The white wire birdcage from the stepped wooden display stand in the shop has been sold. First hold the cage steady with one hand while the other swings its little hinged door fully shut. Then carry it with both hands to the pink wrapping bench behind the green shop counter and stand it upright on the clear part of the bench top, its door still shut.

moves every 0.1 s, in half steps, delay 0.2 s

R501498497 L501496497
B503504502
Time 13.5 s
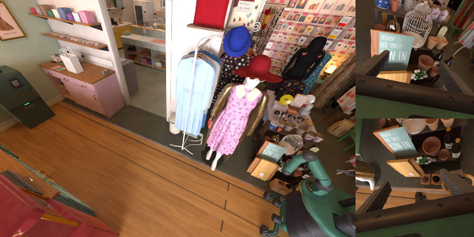C544 R939806395486582556595527483110e922705299 L842838437568540562570490430110e795732397

B510514508
L499500503 B518527516
B525538522
B530544524
B530545525
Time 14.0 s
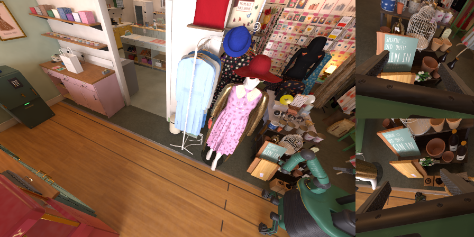C544 R929806412483582555595528489110e917705312 L830838449564540565574490433110e787733404

B527540523
B521530518
B512516510
hold
hold
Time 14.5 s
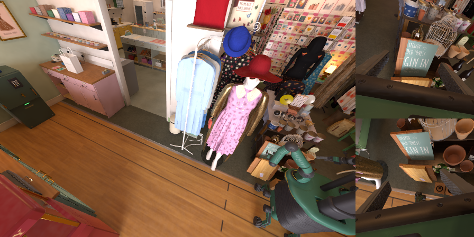C544 R912806435481582553596526494110e908705336 L812839465560540569578489438110e771732418

hold
hold
hold
hold
hold
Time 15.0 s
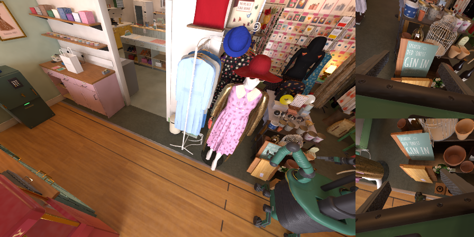C544 R914806433480582554596527494110e908705335 L813838464560540569578490438110e771732418

hold
hold
hold
R501504497e500506500 L501504497e500508500
R499518498e500520500 L499516498e500520500
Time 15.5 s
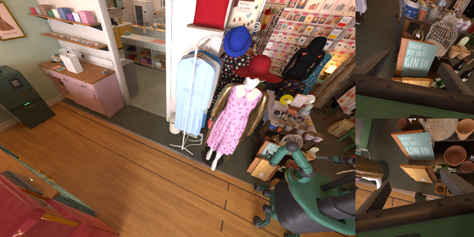C544 R914806433480582554596527494110e908705335 L813838464560540569578490438110e771732418

R499532498e500536500 L500532500e500534500
R502544499e501542502 L502544499e496546502
R502554499e504544509 L502554499e492556506
R501550497e502544506 L501548497e495552504
R501542497e500544500 L501540497e500544500
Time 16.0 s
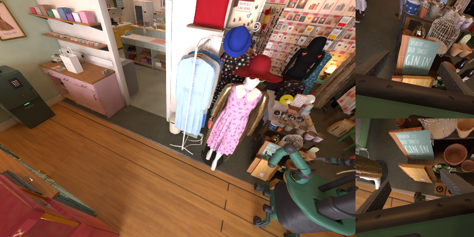C544 R914818433480582554596527494110e908714337 L813849464560540569578490438110e770742419

R501540497e500542500 L501538497e500542500
R501540497e501542502 L501540497e498544501
R499538498e500542500 L500538500e500542500
R501538497e499542498 L500536500e502540499
R501538497e499542498 L501536497e502540499
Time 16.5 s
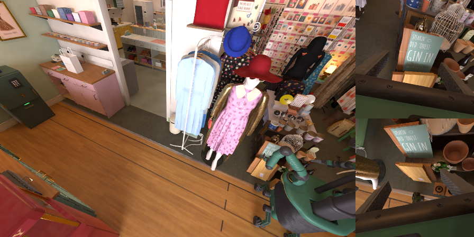C544 R914828433480582554596527494110e908725337 L813860464560540569578490438110e770754419

R502538499e499542498 L501538497e502540499
R500532500e498544494 L501532497e507534495
R501518497e496536491 L502518499e508522494
R501504497
hold
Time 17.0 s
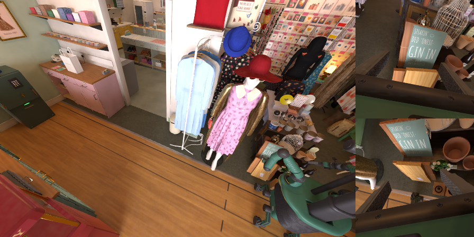C544 R914836433480582554596527494110e908735335 L813868464560540569578490438110e771763418

L499498498
hold
hold
R512496519504500498494 L523492508501504502460
R524492542507498497500 L548488517500510504460
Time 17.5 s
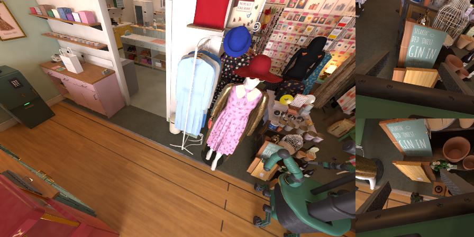C544 R914836433480582554596527494110e908735335 L813868464560540569578490438110e771763418

R534488566510496494500 L575484529499516507460
R543484582514496492500 L591478536499520507460
R547480591518496490500 L600476536499522507460
R548480595518496492500 L602474537500522506460
R549480597518498492500 L603474539500522506460
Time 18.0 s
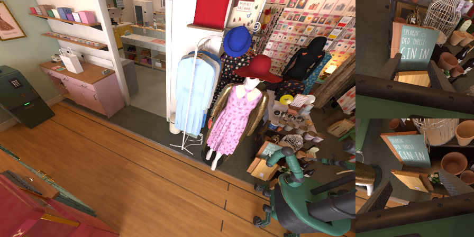C544 R924833453483577562598521501104e912736349 L835864473568544558567493426037e784756423

R551478596520498490500 L603474539499522509470
R548478595520496490500 L601474538499522509500
R548476595520496492500 L601474538501522508500
R549476597518496492500 L601474540501524508500
R549478597518496490500 L601474540499522507500
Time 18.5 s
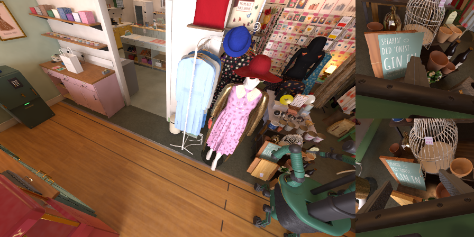C544 R935829475486569571599514506104e917740367 L858859482575549545553497415000e800751426

R549478597520498490500 L601474538499522507500
R548476595520498492500 L601474538501522508500
R546476589518498492500 L596474538501522508500
R544478584518496492500 L588478535500520506500
R533480569515498494500 L570482527500514504500
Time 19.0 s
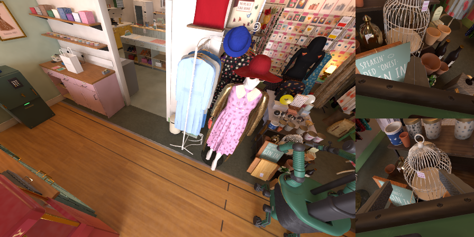C544 R947825500488559580599505511104e925749383 L885853493579555528535499406000e811752431

R525484550511500495500 L552484520500510504500
R513488525507500497500 L526488511501506502500
R505492507
hold
hold
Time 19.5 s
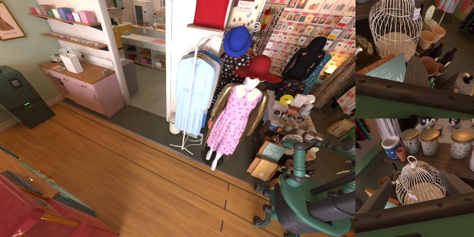C544 R953823511489553584599500513104e928754390 L896850497579557521526500403000e816755435

hold
hold
hold
R498494496 L498494496
hold
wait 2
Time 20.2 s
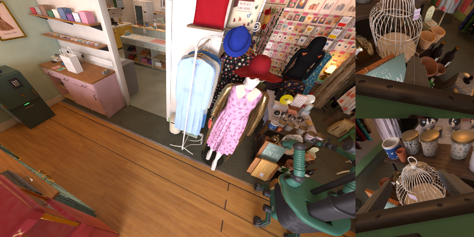C544 R953822511489553584599500512104e928754389 L896850497579557522526500404000e816754434

R497510519 L509512501
R494524542 L517530504
R490540565 L525550509
R490548576 L531562511
R491548573 L537570511
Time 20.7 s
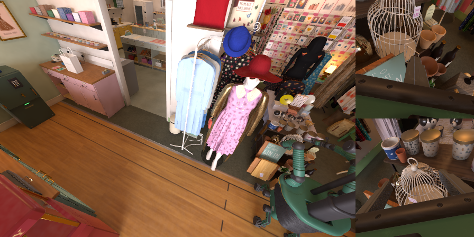C544 R952827519489553584599500513104e929760396 L899856498579557522526500404000e817759439

R491542562 L538572512
R493534551 L537574511
R494528544 L537572511
R496526536 L537564511
R496522532502500499494 L540552512
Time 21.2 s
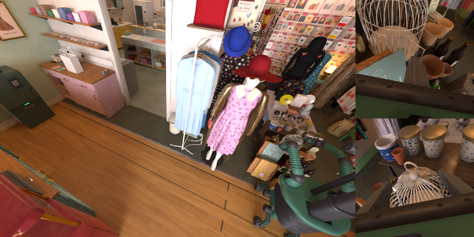C544 R950838535489553584599500513104e929777408 L909876502579557521526500403000e821775452

R497512519 L539540510
L538530508
R501494497502500499494 L534520508
L528514506
R501496497500500500494 L528508495
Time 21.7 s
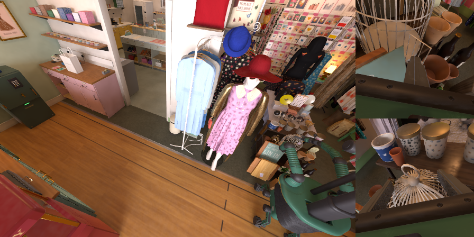C544 R949842540489553584599500513093e929784412 L919887505579557521526500403000e827787456

L533500486
R500500496500502500494 L537496485
L539496490
R500502496498500501500 L540498496
R500504496498500501494 L542498502
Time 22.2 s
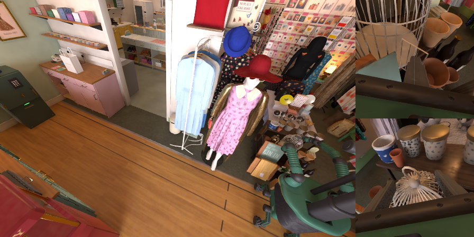C544 R949841540490552585599500512088e929783412 L927888502579557522526500404000e832790457

L539498510
R500504496498500501504 L534496514
L524496516
L516496513
L510498509
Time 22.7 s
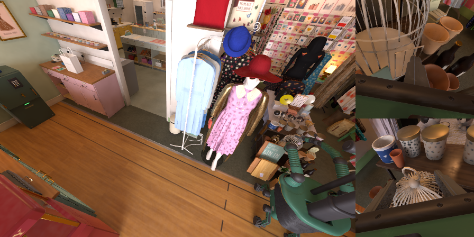C544 R949841540489552585599500512086e929784412 L936888505579557521526500403000e838794456

L507498506
L504498505
hold
R498506494498500501504
hold
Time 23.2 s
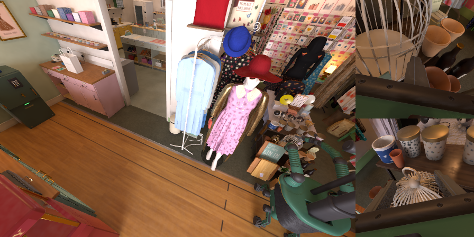C544 R949841540489552585599500512085e929784412 L938888506579557521526500403000e840794456

hold
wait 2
R499498498500500500500
hold
hold
R500502496498500501504
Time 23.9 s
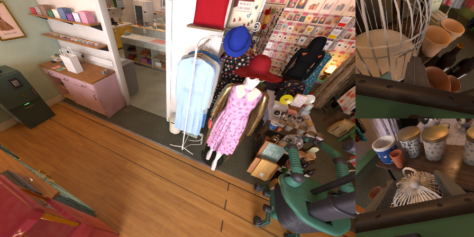C544 R949840540490551585599500512083e929784412 L938888506579557521526500403000e840794456

R499498498500500500500
hold
R498500496500500500504
hold
R500502496498500501504
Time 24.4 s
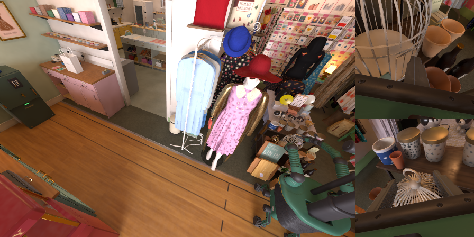C544 R949840541490551586599499512079e929784412 L938888506579557521526500403000e840795456

R500502496498500501521 L498496501
L491486499
R500502494 L480472498501500502522
R498482484496500500500 L465456493505502502500
R498466470496498500460 L455446495509506505500
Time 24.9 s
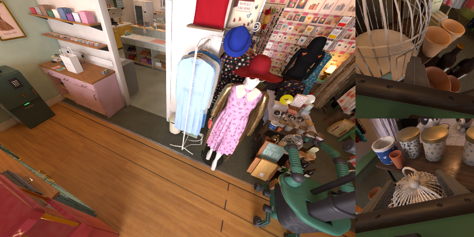C544 R950841540490552585599500512100e929784412 L935885507579558522526501403005e839792456

R511460459499492492460 L454450504514510507500
R526466452502484484460 L462460512520512511500
R535486453503478477460 L468470516524514512500
R539506458504476472461 L468474518524514512500
R538520462503474471500 L469474519522514512500
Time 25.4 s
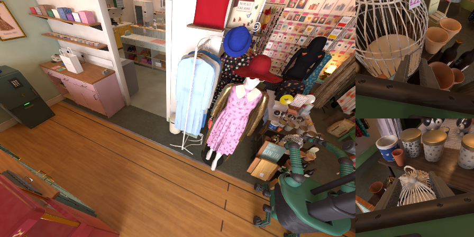C544 R955834530487553584596487524040e932773405 L925874509576560524516518403022e833780453

R539522464504474472500 L469474519522514512500
R539522464504474472500 L472474520524514512500
R541522463504474472500 L472476520525514513500
R537522465504474472500 L474478522525514513500
R538522467504474472500 L478480524524514512500
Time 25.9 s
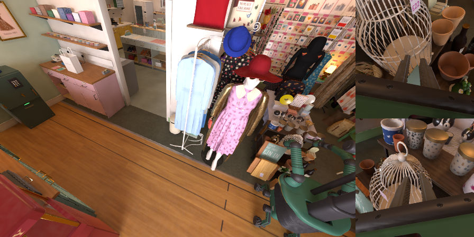C544 R965841521481554582582463544022e941774402 L918869515573563528501540408022e831774450

R534522473503476471500 L480486526522514512500
R529524477503476471500 L483488527522514512500
R523528482504474472500 L487488527524514512500
R522528486504474472500 L491492530524512512500
R518528492504474472500 L493496531524512512500
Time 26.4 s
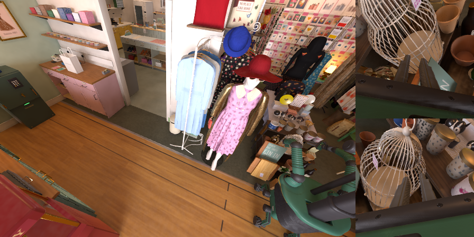C544 R972847515477557579561445557022e948778400 L914866521570564532486556418022e831773449

R514528496506474472500 L496498532524514512500
R513530499506476472500 L499500533522514512500
R510532502504476472500 L501500534522514512500
R509532505503476471500 L504502535524514512500
R505532507503474471500 L503506538524514512500
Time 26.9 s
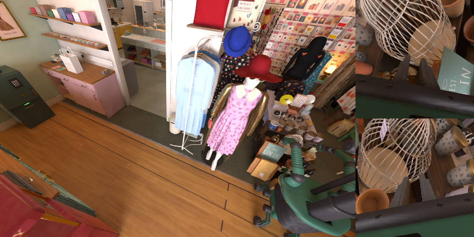C544 R977856515474561575527430566022e951788403 L913866531567564537468570436022e833777451

R504532509506476472500 L505506539524512512500
R504534509506476472500 L507506538524512512500
R505538513505480470500 L511510541526506511500
R508542518507486469500 L512516545528498510500
R506542526513502473500 L515522541524488505500
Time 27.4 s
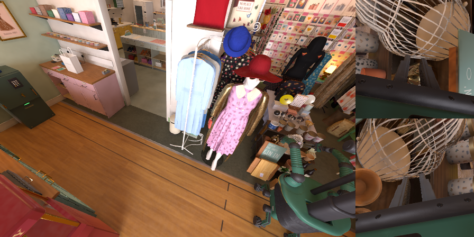C544 R979866518476565572493425566022e952801406 L915869542564562545455578456022e836785454

R508538529516518480500 L514524533520480500500
R506530526515530489500 L513524525514474496500
R505524522516536496500e494488502 L507518523511472495500e451604527
R503518518515536500500 L507512521510472494500
R505516517513534501500 L506510519510472492500
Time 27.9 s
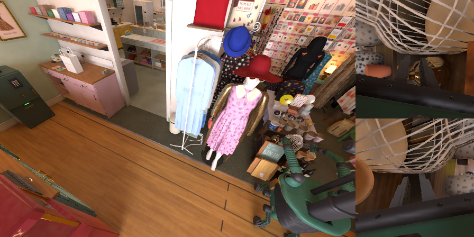C544 R980875525496558581494418558022e950800407 L919876549555556562461583460022e829803460

R498518510507528501500e516522496 L507510512508476492500
R495518504505520502500 L508508508504484494500
R497510503506516500500 L504504505505488496500
R505500507507516497500 L502504506505488496500
R506498508508518499500 L503506503504490498500
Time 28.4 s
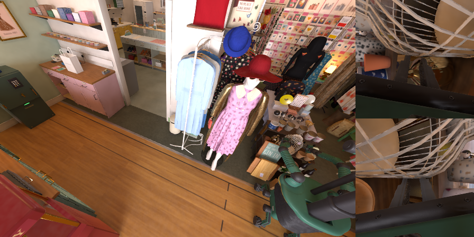C544 R981880529515551585508414551022e948802409 L920879553544549575474587458022e830816461

R506502508506518500500 L505506502504490498500
R503502507506516500500 L503504503503490497500
R502498504 L501502502
hold
R501494497502502499500
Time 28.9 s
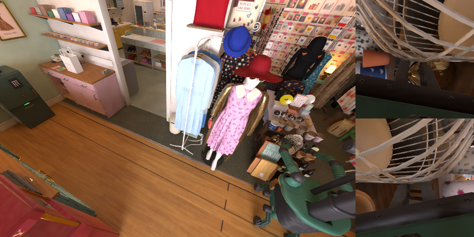C544 R981881530525547585513412546022e937804414 L921881554540547579479588458022e833820460

R499496498
hold
L500496500
R496496500 L504496498
R490496502 L508498494
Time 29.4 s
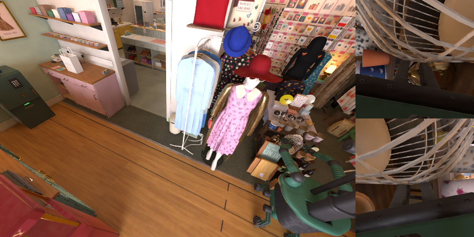C544 R982881531525547585513412545022e936804415 L921881554540547579479588458022e834820460

R486496504 L512498493
R486496502 L512496493
R482496503 L515496489500500500500
R477496507 L521496487
R473496509 L526496485
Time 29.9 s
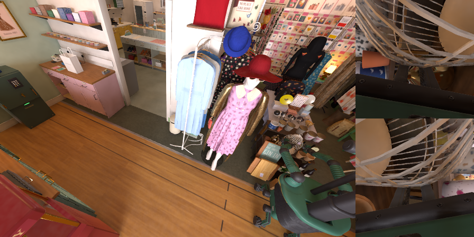C544 R980881531526547584513412545022e934804416 L922881554538547580479588458022e835820459

R470496510 L530496483
R470496510 L531496481
R468496511 L533496480
R469486509 L536486476
R472470505 L538470471
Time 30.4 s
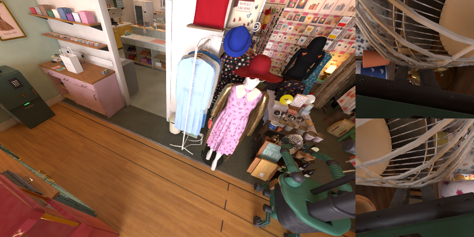C544 R980881531527547584512412545022e933804416 L922881555537547580478588458023e837820459

R473450503 L540452466
R472434501 L539438464
R471426503 L539428469
R469418509 L536420472
R468410511 L535416475
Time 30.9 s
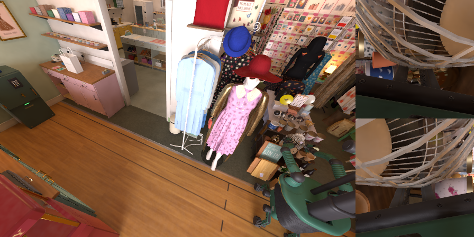C544 R982870528527548584513412546022e933794414 L924869552536547580478588458023e835812460

R466408512 L533412475
R466406506 L533410471
R467402499 L534404462
R466396486 L533398449
R463390474 L532392437
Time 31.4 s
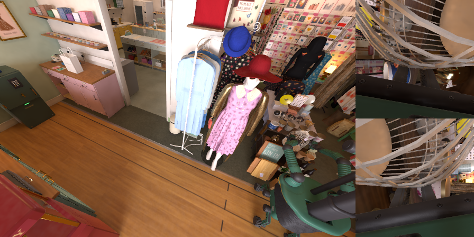C544 R982849526527548583513412546022e934779408 L924848550536547580478588458023e832798459

R463388468 L530390431
R464388465 L531388429
R464390465 L531390429
R464390465 L531390429
R461388469 L527390430
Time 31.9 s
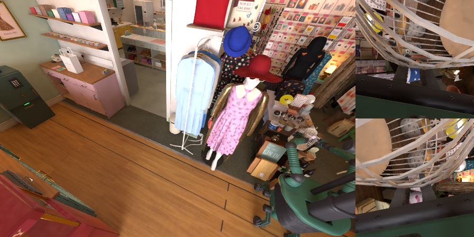C544 R981823514528548583513412546022e936759392 L923823538536547580478588458023e827780454

R459386469 L523388432
R454384474 L519388436
R447384477 L512386441
R438384482 L504386446
R432384487 L495386452
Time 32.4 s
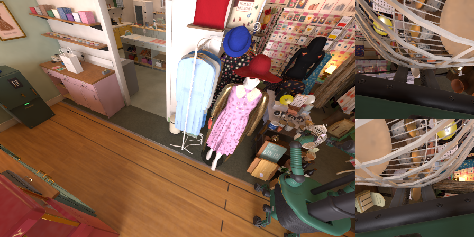C544 R979800505527548583513412546022e941749373 L921800529536547580478588458023e823766445

R425384492 L489386457
R424386495 L484388461
R425390497 L483392464
R429396495 L482398466
R438412496 L487412469
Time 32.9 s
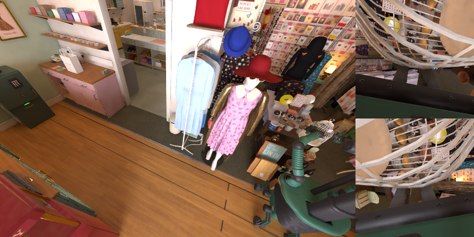C544 R969774500527548584513412546022e937744366 L911774523537548580478588458023e816756436

R447430498 L495432472
R457456501 L506456478
R467476503 L516476480
R472486505
hold
